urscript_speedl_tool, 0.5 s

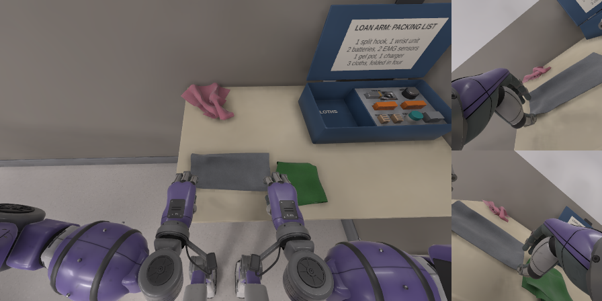R 120 474 143, 0 87 50, 0 -50 87, 30, tips 15 25 124, 21 69 125, 4 69 125, -13 70 122. L -92 474 145, 0 87 50, 0 50 -87, 30, tips 15 -24 124, 21 -69 125, 4 -69 125, -12 -69 122. Base. Head 0 60. Camera 1285, 0 87 50, 100 0 0

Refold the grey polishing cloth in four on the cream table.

speedl(in_tool([0.000, 0.006, -0.018, 0.00, 0.00, 0.00]), a=5) # right
rq_move(175) # right
set_thumb([0.000, 0.000, 0.000]) # right
set_index([0.000, 0.000, 0.000]) # right
set_middle([0.000, 0.000, 0.000]) # right
set_ring([0.000, 0.000, 0.000]) # right
speedl(in_tool([0.000, -0.006, -0.016, 0.00, 0.00, 0.00]), a=5) # left
rq_move(174) # left
set_thumb([0.000, 0.000, 0.000]) # left
set_index([0.000, 0.000, 0.000]) # left
set_middle([0.000, 0.000, 0.000]) # left
set_ring([0.000, 0.000, 0.000]) # left
set_base([0.000, 0.000, 0.000])
set_head([0.00, 0.00])
